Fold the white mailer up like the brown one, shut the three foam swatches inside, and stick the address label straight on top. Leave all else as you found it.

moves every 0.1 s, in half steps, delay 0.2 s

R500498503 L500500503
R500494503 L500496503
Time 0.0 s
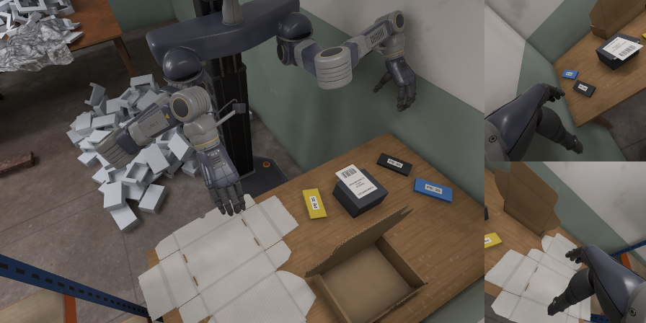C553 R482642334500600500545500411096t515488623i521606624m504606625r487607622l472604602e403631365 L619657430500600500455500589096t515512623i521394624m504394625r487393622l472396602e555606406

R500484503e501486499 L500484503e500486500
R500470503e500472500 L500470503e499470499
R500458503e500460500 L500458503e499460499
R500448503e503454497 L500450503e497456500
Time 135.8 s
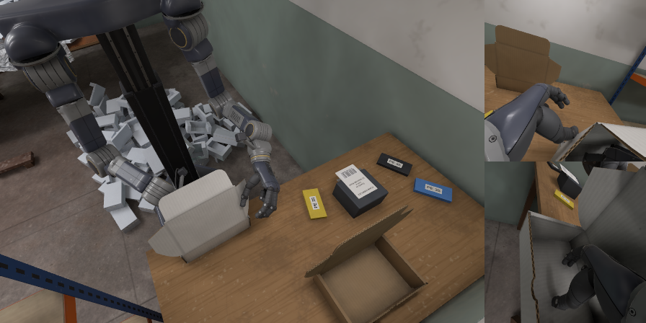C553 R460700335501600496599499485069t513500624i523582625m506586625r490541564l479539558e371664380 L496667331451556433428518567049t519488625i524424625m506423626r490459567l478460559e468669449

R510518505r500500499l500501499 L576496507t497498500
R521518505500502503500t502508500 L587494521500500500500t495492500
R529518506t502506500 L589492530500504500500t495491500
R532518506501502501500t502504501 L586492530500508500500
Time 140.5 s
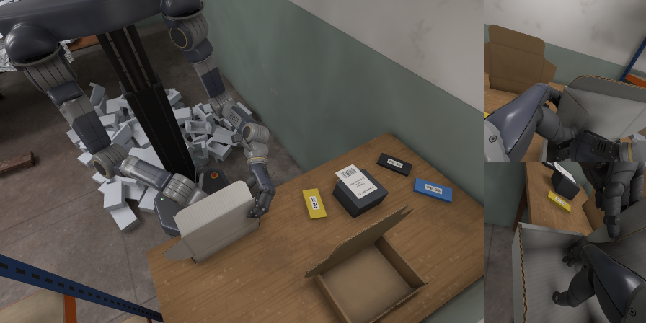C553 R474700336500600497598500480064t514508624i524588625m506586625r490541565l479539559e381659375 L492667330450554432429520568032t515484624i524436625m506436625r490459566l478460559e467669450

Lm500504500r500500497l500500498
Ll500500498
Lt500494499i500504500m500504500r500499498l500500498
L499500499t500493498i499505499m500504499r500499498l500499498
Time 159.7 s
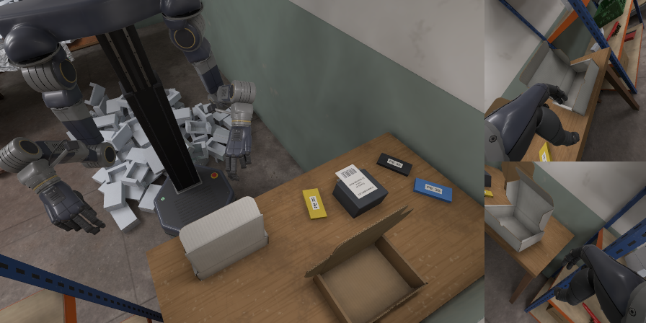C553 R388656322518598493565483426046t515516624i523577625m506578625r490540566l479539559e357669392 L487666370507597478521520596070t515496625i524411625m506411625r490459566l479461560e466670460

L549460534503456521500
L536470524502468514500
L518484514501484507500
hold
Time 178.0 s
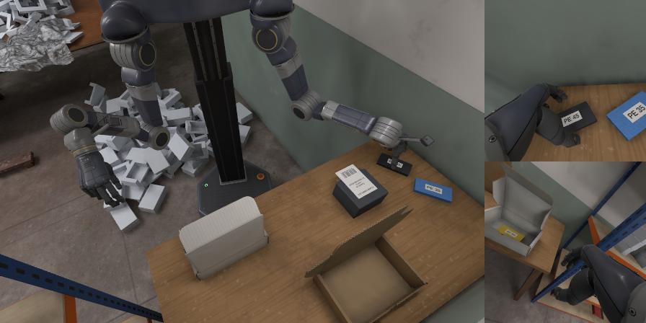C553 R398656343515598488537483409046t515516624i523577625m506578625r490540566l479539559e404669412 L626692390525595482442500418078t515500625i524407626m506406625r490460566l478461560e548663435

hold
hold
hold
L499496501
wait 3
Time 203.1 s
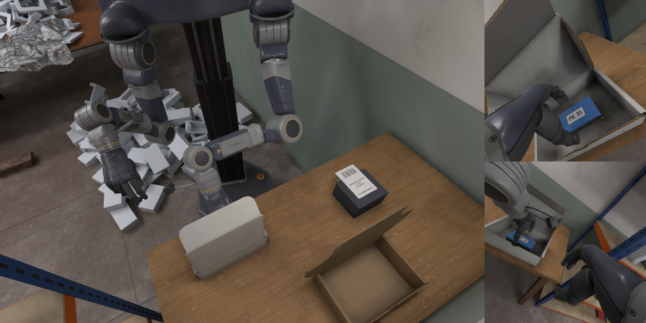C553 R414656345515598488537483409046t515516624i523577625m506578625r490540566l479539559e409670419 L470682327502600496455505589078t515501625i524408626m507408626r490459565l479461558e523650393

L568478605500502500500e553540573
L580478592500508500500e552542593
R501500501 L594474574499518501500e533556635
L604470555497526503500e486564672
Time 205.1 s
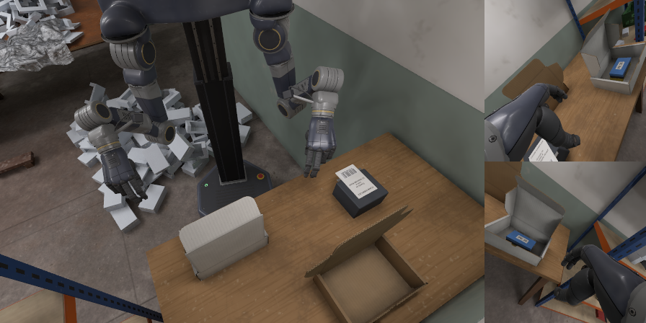C553 R414656345515598488537483409046t515516624i523577625m506578625r490540566l479539559e408670418 L539656363489598484510517598080t515501624i524406626m507406626r490460566l479461559e536669445

B486451547
B485444553
B485442556
B486445555
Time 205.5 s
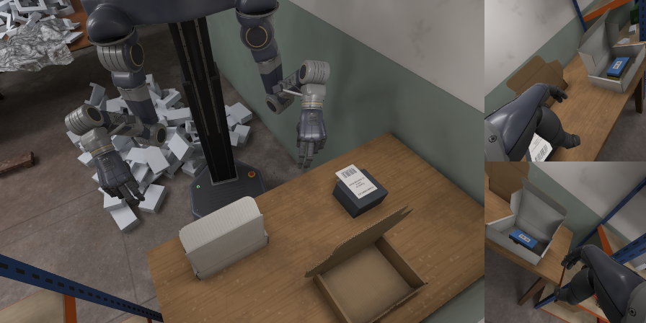C553 R411656343516598489547483413046t515516624i523577625m506578625r490540566l479539559e397670415 L532656374491598483500517598080t515501624i524406626m507406626r490460566l479461559e521669455

B487450549
B489459540
B492471529
B495484516
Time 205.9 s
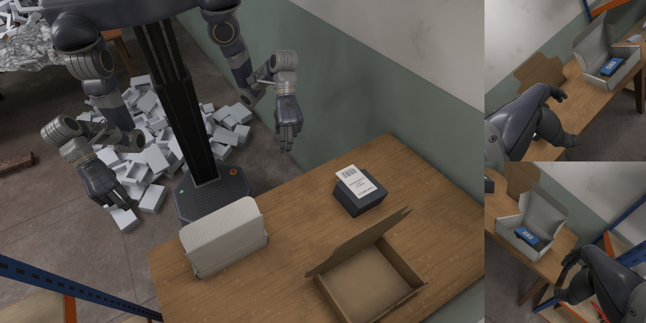C553 R404656338518598492560483422046t515516624i523577625m506578625r490540566l479539559e380670407 L519656388494598481484517597080t515501624i524406626m507406626r490460566l479461559e496669467

hold
hold
hold
hold
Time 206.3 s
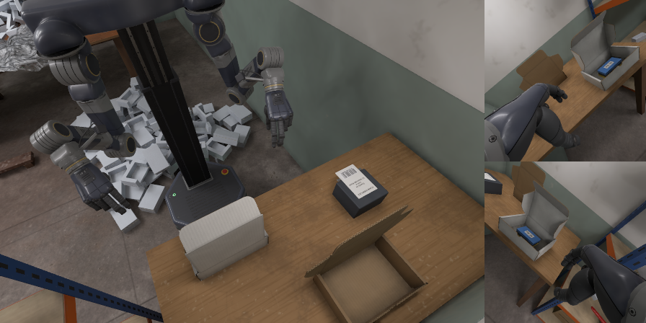C553 R402656336518598493564483425046t515516624i523577625m506578625r490540566l479539559e374670404 L514656393495598481478517596080t515501624i524406626m507406626r490460566l479461559e486669470

hold
hold
hold
hold
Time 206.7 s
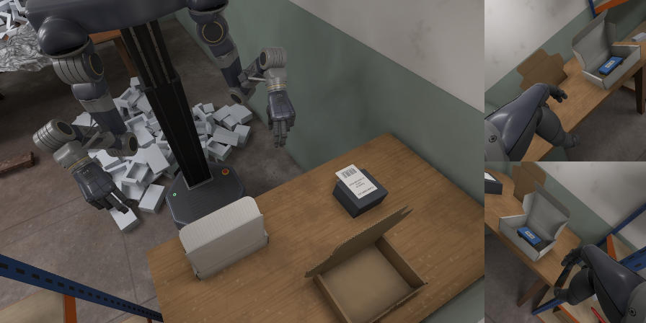C553 R403656336518598493564483425046t515516624i523577625m506578625r490540566l479539559e374670404 L515656393495598481479517596080t515501624i524406626m507406626r490460566l479461559e487669470

hold
hold
R499498501
Re501508486 Le517506501
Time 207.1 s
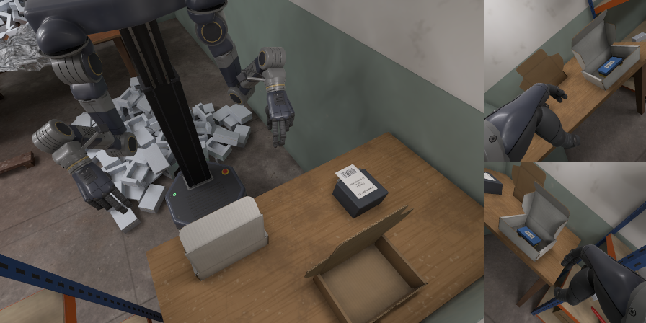C553 R403656336518598493564483425046t515516624i523577625m506578625r490540566l479539559e374670404 L515656393495598481479517596080t515501624i524406626m507406626r490460566l479461559e487669470

Re501514477 L499498501e527510500
Re500516473 L499496501e531512499
Re500516470 Le534512499
Re502520466 Le538514498
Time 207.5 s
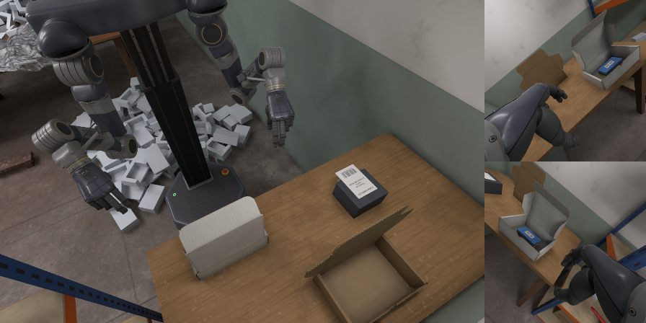C553 R403656336518598493564483425046t515516624i523577625m506578625r490540566l479539559e374672402 L515656393495598481478517596080t515501624i524406626m507406626r490460566l479461559e489670470

Re502520460 Le543514496
Re502520458 Le544514495
Re501520456 Le544514495
Re501518456 Le544512492
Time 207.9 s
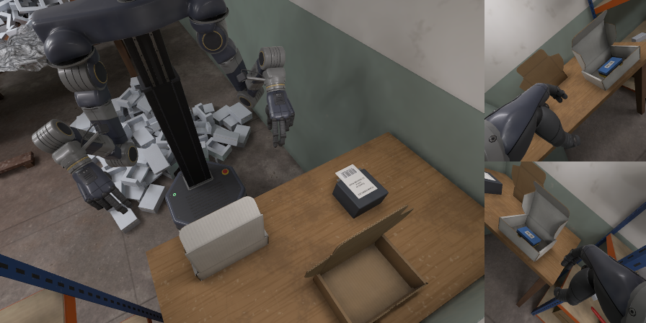C553 R403656336518598493564483425046t515516624i523577625m506578625r490540566l479539559e375676395 L515656393495598481479517596080t515501624i524406626m507406626r490460566l479461559e497673469

Re495516456 Le543510491
Re472514458 Le540510491
R497498503e454512461 Le537508491
Re452508465 L499500501e533508492
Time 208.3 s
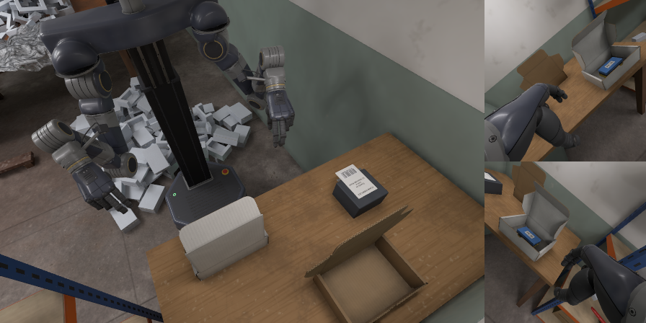C553 R403656336518598493564483425046t515516624i523577625m506578625r490540566l479539559e374680386 L515656393495598481478517596080t515501624i524406626m507406626r490460566l479461559e507676468

Re460506468 Le527506491
Re469504474 Le524506491
Re474504480 Le520504492
R500500503
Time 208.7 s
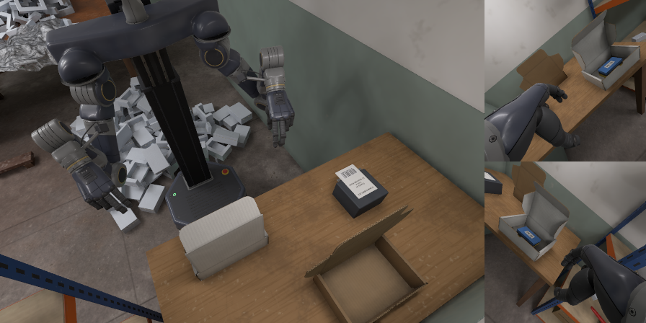C553 R403656336518598493564483425046t515516624i523577625m506578625r490540566l479539559e365682378 L515656393495598481478517596080t515501624i524406626m507406626r490460566l479461559e514677466

R499500501e489502491 Le509502498
hold
hold
L499500501
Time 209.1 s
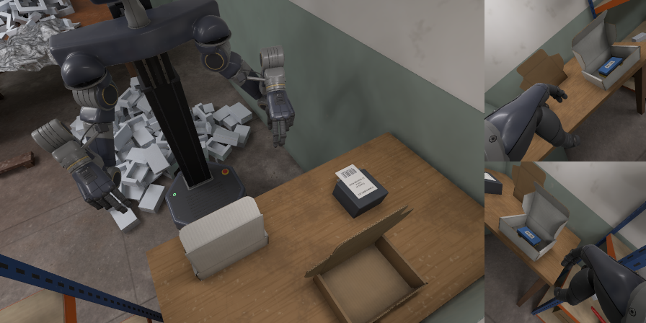C553 R403656336518598493564483425046t515516624i523577625m506578625r490540566l479539559e361683375 L515656393495598481478517596080t515501624i524406626m507406626r490460566l479461559e517678465

hold
hold
R524494503497504503500t500498500i500502500m500502500e492490485 L498506486495500513500t500502501i499498500m500498500
R552488501495506507500e485474468 L496514466492500526500t500503501i499497500m500497500
R582482501494510511500e489450443 L497522449488498540500t500502500
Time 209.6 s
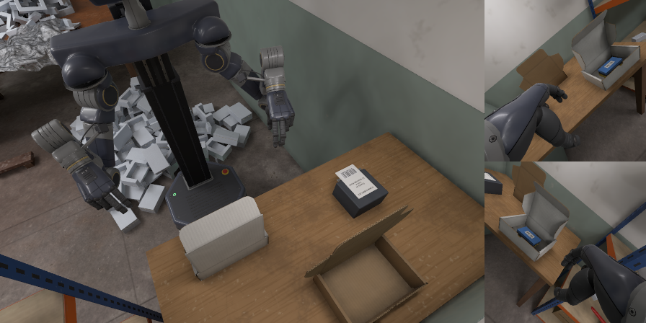C553 R403656336518598493564483425046t515516624i523577625m506578625r490540566l479539559e361683375 L515656393495598481479517596080t515501624i524406626m507406626r490460566l479461559e517678465

R602478499492512512500e501426421 L496528439485498549500i500499500
R612476501489514512500e513400407 L493530433485498552500
R616474503489514512500e532376404 L493530433485498554500
R616474503489514512500e552360415 L492530434483498553500
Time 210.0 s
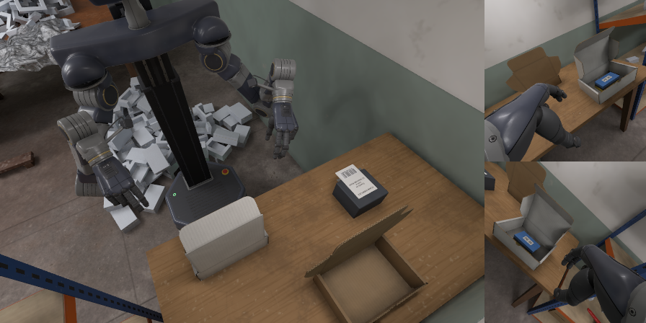C553 R419652336510599487560484422050t515515624i523579625m506580625r490540566l479539559e359672363 L513660382468591473473518594085t515503625i523403626m507403626r490460566l479461559e511683462

R616474500491514514500e571352433 L492532434483498553500
R615472496491514514500e583350455 L491532433483498553500
R611468488494514511500e587360477 L489534432483498553500
R598458465498510507500e580398495 L489534432483498553500
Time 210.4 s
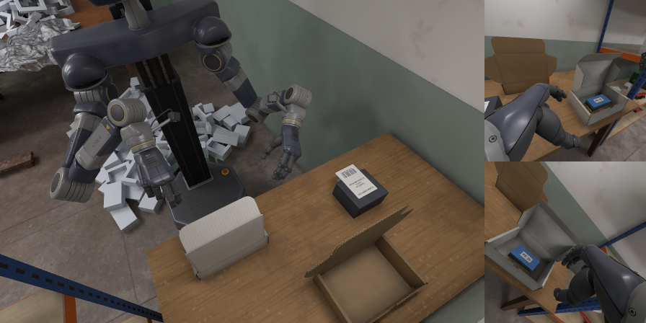C553 R444647335497598480553484417050t515515624i523579625m506580625r490540566l479539559e370643344 L510666367436567464465516592085t515503624i524403626m507403626r490460566l479461559e503688459

R584450440503506506500e573436509 L488532433485498552500
R569450427507502505500e563458513 L486530440486496545500
R557454426507502502500e554464515 L486528448490496536500
R542462443506500500500 L479524457492498526500
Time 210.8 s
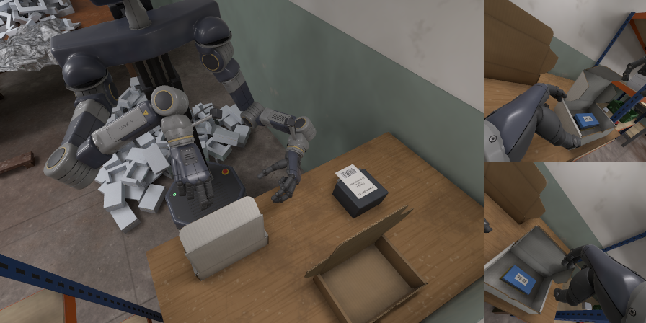C553 R466639327487597478547486413050t515514624i523579625m506580625r490540566l479539559e388619342 L508673351416532457459511590085t515503624i524403626m507403626r490460566l479461559e497690455

R529472460504500502500 L474522462495498515500
R514486479 L470522467497500506500
L472518475499500501500
L482510486
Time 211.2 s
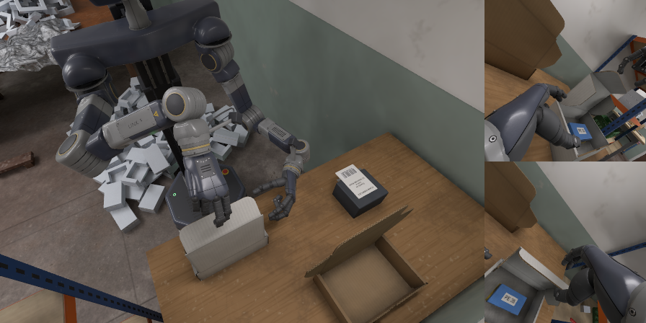C553 R476631314485597483546492412050t515514624i523579625m506580625r490540566l479539559e398612346 L504678340412511455455508589085t515503624i524403626m507403626r490460566l479461559e495691451

L492502497
hold
hold
R499498501
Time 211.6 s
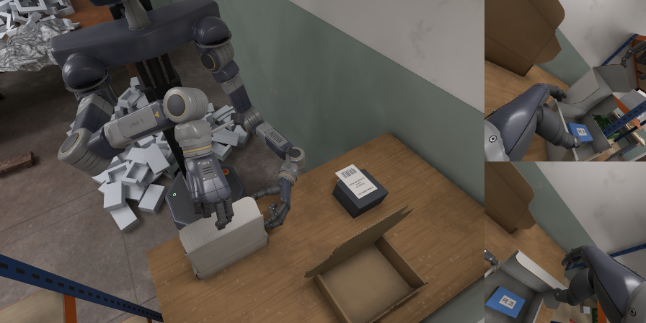C553 R476630314485597483546491412050t515514624i523579625m506580625r490540566l479539559e399612346 L500681337412510454455508589085t515503624i524403626m507403626r490460566l479461559e494691449

hold
hold
L496498501
hold
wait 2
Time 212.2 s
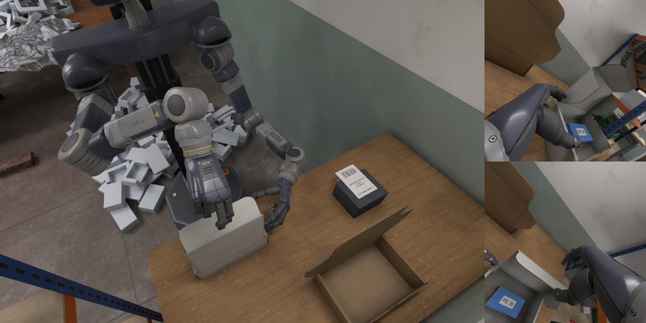C553 R477630313485597483546491412050t515514624i523579625m506580625r490540566l479539559e399612346 L500680337412510454455508589085t515503624i524403626m507403626r490460566l479461559e494691449

R506514483504500502500 L493504498
R516530467508500503500 L489512494500498500500
R520536460511500503500 L489518494
R519530464510502505500 L494520497
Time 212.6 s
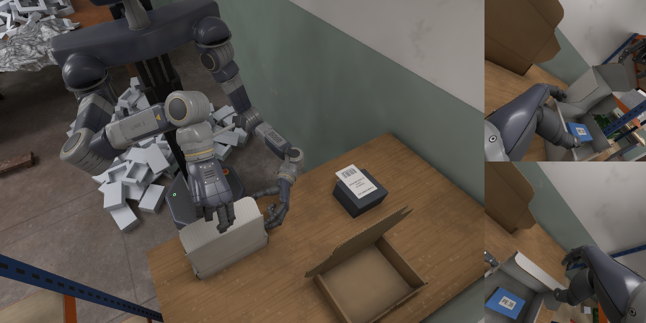C553 R478632311484598485546494412050t515514624i523579625m506580625r490540566l479539559e400612346 L499681336412510454455508589085t515503624i524403626m507403626r490460566l479461559e494691449

R508516479 L497518500
R500502494500500500500 L497518503
L497516503m498500500
R497500500 Lt494501500m497500500
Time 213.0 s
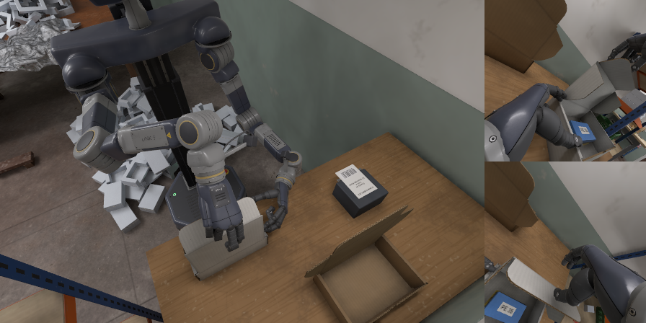C553 R481638305481598491546500411050t515514624i523579625m506580625r490540566l479539559e406614349 L498684335412510454454508589086t519503624i524403626m509403625r490460566l479461559e492691449

Lt493502500
Lt492502500m496501500
R499500501 Lt491502499m495501500
R494510508504500502500 Lt492501499
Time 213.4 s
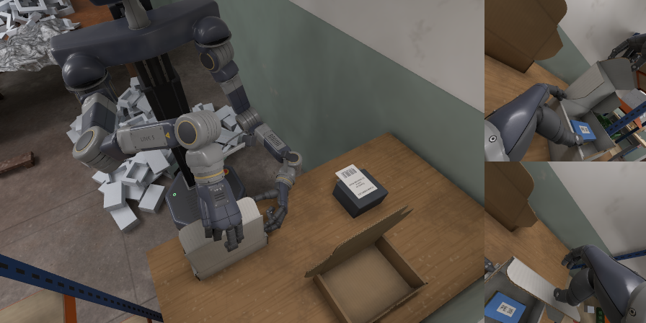C553 R481638305481598490546500411050t515514624i523579625m506580625r490540566l479539559e405614349 L498685336412509454454509588085t520503625i524403626m510402625r490460566l479461559e492691449

R489522515507502505500 Lt494496500i500502500m496503500r500500499
R489528518510504505500 Lt495491501i500505501m497505500r500500497l500500497
R491532517514504506500 Lt495490501i500505501m497506500l501500497
R491534514517504509500 Lt495494500i500502500m497505500r500500497
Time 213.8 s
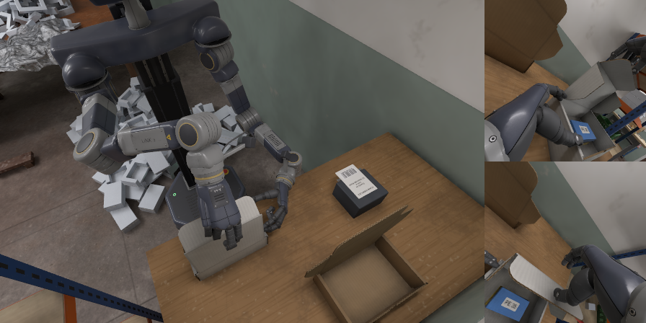C553 R479641307479598494545504411050t515515624i523579625m506580625r490540566l479539559e405615348 L498685336412510454454509589084t520502625i524404626m509402625r490459565l479461559e492691449

R491538511517504509500e513502505 Lt495499500i500499500m497503501r500500497l501499498
R494538508518504508500 Lt495502499l500500498
R494538505515504508500t501500500 Lt495503500i500498500m497502501r500499498l500499498
R494540508511502506500
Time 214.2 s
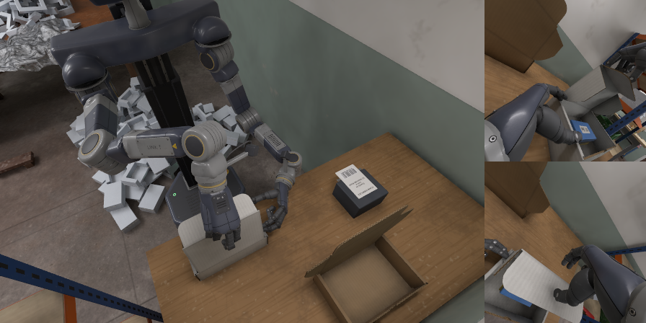C553 R478648310473596506542517411051t515513624i523579625m506580625r490540566l479539559e407617349 L498685336412510453454509588078t520497625i524406626m510403625r490460562l479460556e492691449

R491536511t502502500 Lt495503500i500498500m496501500r500500501l500500501
R488528519490498495500 Li500499499
R483522529478496488500t502505500 Lt495498500i500502500m496504500
R480520534472494484500t503506500 Lt495493500i500504500m496506500r500499498l500499499
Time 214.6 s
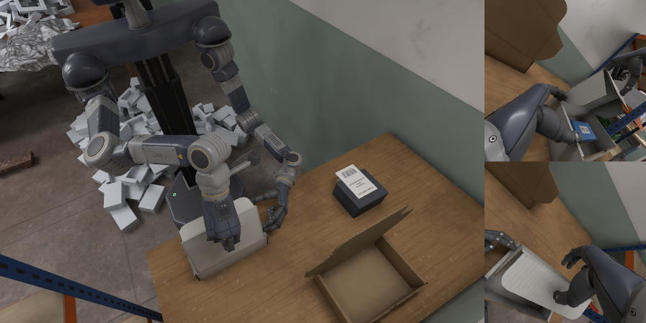C553 R476655313470595513540524412054t514510624i523579625m506580625r490540566l479539559e408620350 L498685336412510453454509588080t520498626i524404626m510402625r490459561l479460555e492691449

R480522534470492484500t503507501 Lt495494500r500500497l501499498
R483524532474494486500 Lt495498500i500501500m496504500r500500497
R484528530478494488500t502507500 Lt495502499i500498500m496503500r499499498l500500498
R486530526478494488500t502507500e462526494 Lt495504499l500500499
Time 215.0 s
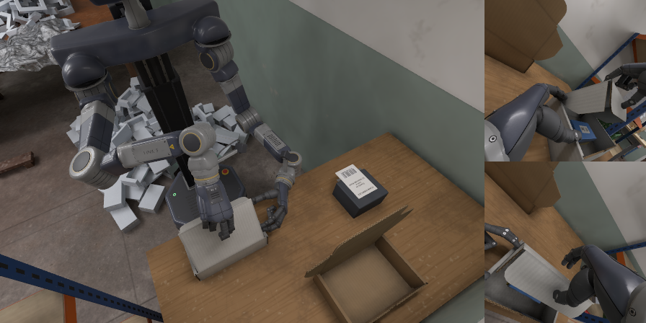C553 R473659320480598492546502411053t515511624i523579625m506580625r490540566l479539559e396628345 L498685336412510453454509588075t520495626i524408626m510403625r490459559l479459554e492691449

R486534526478496488500t502508500 Lt495504499i500497499m497502500r500499501l500500501
R486534523479496489500 Lt495504499r500500502
R488536522479496489500 Lt495505500i500498500r500501503l501501503
R489538521479496489500 Lm496501500r500501503
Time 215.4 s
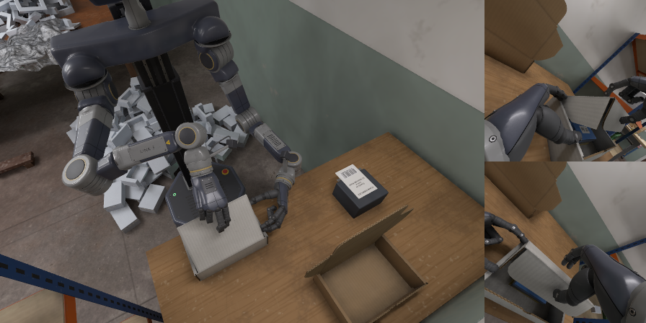C553 R470666326490596475549483414051t515513625i523579625m506580625r490540566l479539559e387635343 L498685336412510453454509588078t520497625i524405625m510402625r490458559l478459554e492691449

R491538519479494489500 Lr500501503l500501502
R491538517481494491500 Ll500500502
R492538515483496491500e484518503 Lt495501499i500502500m497503501
R495536513489498494500t501504499e490516504 Lt495497500i500504501m497505501r500499499l500500499
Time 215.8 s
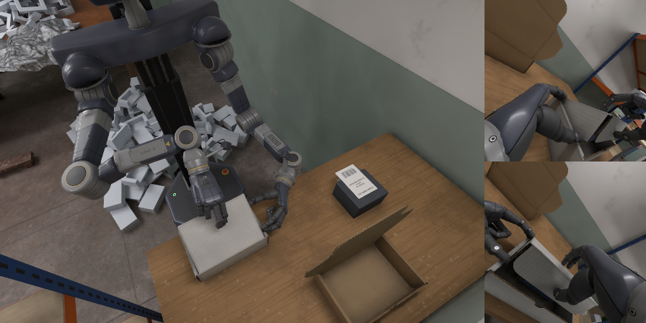C553 R468672330497593463550469419049t515515625i523579625m506580625r490540566l479539559e383640344 L498685335412510453454509588080t520498626i524403626m510402625r490459563l479460556e492691449

R497530508e496514504 Lt495496500r500500497l501499498
R498520504 Lt495499500i500501500m496504500
L497512500t495501499i500499499m496503500r500500497l501499498
R501504499500500500500t500506499i501498500 Lt495503499r500499498l500500498
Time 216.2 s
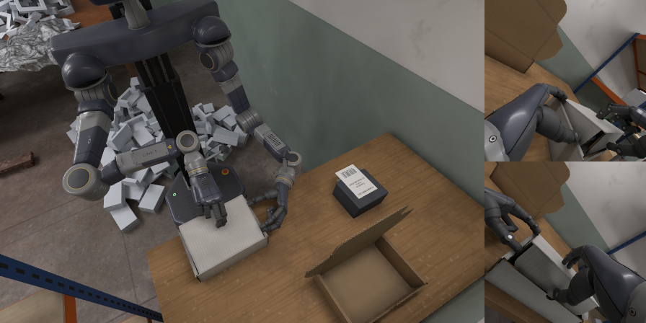C553 R467679332501590457550462422052t516514624i523581625m506580625r490540566l479539559e381644345 L498685336412510453454509588076t520496626i524407627m510403625r490459561l479460556e492691449

Lt495504499i500498499m496502500r500499500l500500499
R499504499t500504500i502500501m500503500 Li500498500l500501501
R493508504494498497500t499503500i502501501 Lt495504499m497501500r500500502l500501502
R487512512490496495500m500502500 Lt495505499i500499500r500501503l500501502
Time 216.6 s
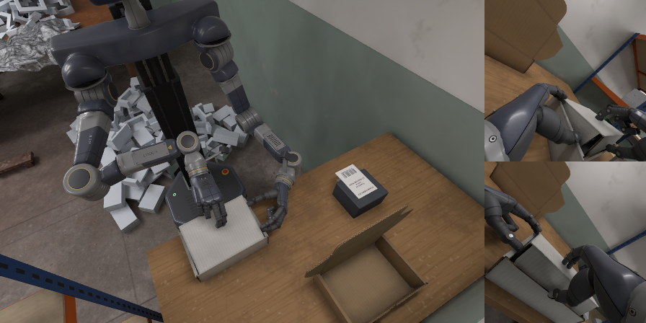C553 R467679332501590456549462422053t516513624i523581625m506580625r490540566l479539559e381644345 L498685335412510453454509588078t520497625i524405625m510403625r490459560l479459554e492691449

R484514518 Ll500500502
R485514519501500501500t499499500 Lr500500502
R488514519510502505500t500496500i499495500 Li500499500l501500502
R491516517517504509500 Lm496500501r500500501
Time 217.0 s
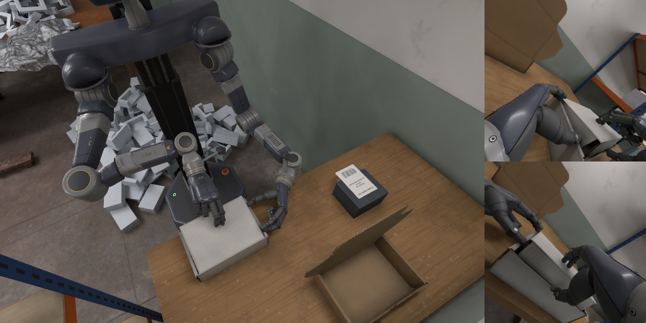C553 R465681335503588452550457424054t515516624i525586626m506582625r490540566l479539559e378646345 L498685335412510453454509588080t521498625i524404626m510403625r490460563l478460556e492691449

R497516511521504511500i498494499 Lr500500501
R500516506521504511500
R501510501514504506500i499495499
R500504500
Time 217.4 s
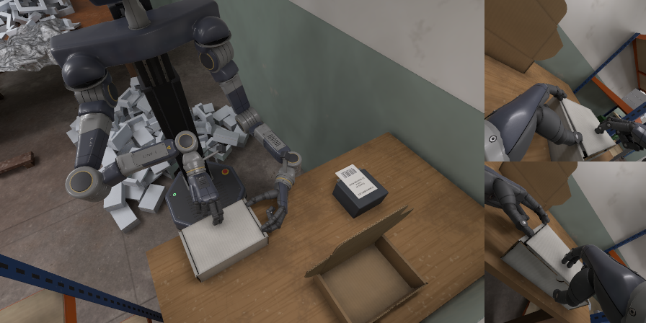C553 R463685338497593464550470419056t515512624i524583625m506582625r490540566l479539559e379648346 L498685335412510453454509588080t521498625i524403626m510403625r490459564l479460558e492691449

Lr500500501
hold
R499500501 L497508503m497501500
R499484501e503484494 L497496503t494505500m497500500l500500501
R499466501 L500480503t495506499i500498500m498499500r500501501
R500458500i500501501 L500470503t496506499m498498500
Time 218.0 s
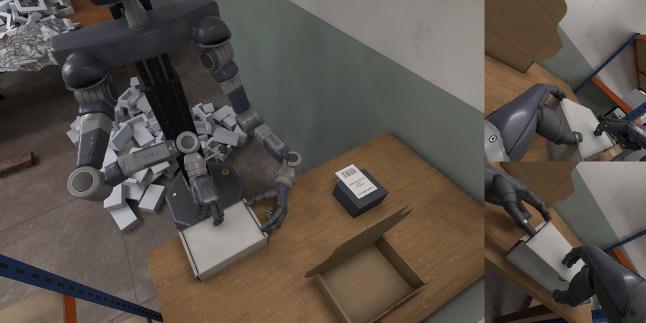C553 R463686338494594467549474417055t515512624i523582625m506582625r490540566l479539559e380648346 L498685335412510453454509588080t520498625i524403626m510403625r490459565l479460558e492691449

R499462501i500503501 L500466503m498498500
R499476501 L498478504
R499490501
R499498501
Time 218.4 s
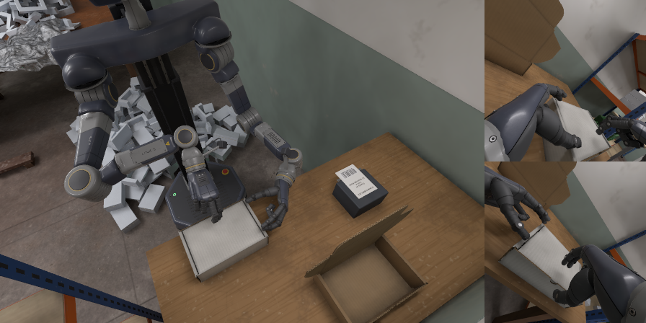C553 R463678338494594468549474417055t515512624i523581626m506582625r490540566l479539559e381644345 L498680335412510454454508589089t516505624i524401626m507401625r491460566l479460559e493691449

hold
hold
L499498501
R493488498t500509500i500492500m500492500 L502488511t500490500i500508500m500509500
R481470491t500512500i500488500m500488500 L508470530t500487500i500512500m500512500
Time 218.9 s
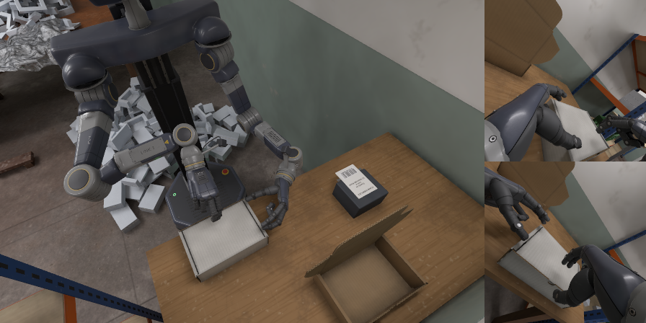C553 R463677338494594468549474417056t515512624i523582626m506582625r490540566l479539559e381644345 L498679336412510454454508589089t515505624i524401626m506401625r491460566l479460559e493691449

R463460477507496496500t500512500i500488500m500488500 L523456552500496492500t500488500i500511500m500512500
R448464461519488491500t500510500i500486500m500488500e404494498 L542452573501492480500t500488500i500511500m500512500
R438472446529482484500t500509500i500486500m500488500e375504511 L560460581502486466500t499487500i500511500m500512500
R434480439534480480500t500509500i500493499m500488500e374522528 L571478576502480452500t500488500i500511500m500512500
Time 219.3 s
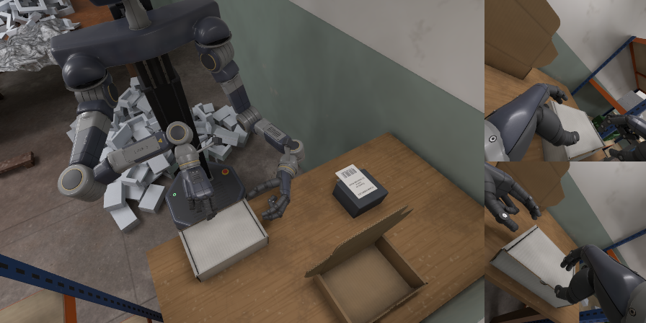C553 R458671334497596471551477417032t515523624i523570626m506570625r490540566l479539559e370642344 L503673344414514452453510588065t516493624i524413626m506413625r491460566l479460559e492692454

R437488436535478479500t500510500i500494499m500494500e389528538 L577492570504478445500t500490500i500512500m500512500
R438490435536476478500t500500499i500497499m500499499e412524540 L580498568506478444500t500500499i500502500m500501500
R438490435536478478500t500505498i500494499m500497498r500500499l500500499 L580498568506476444500t500495499i499504499m500503499r500499499l500500499
R438490437536478478500t500501500i500501500m500499500r500500501l501500500 L579498566504476442500t500498500i500503500m500503500r499500500l500500501
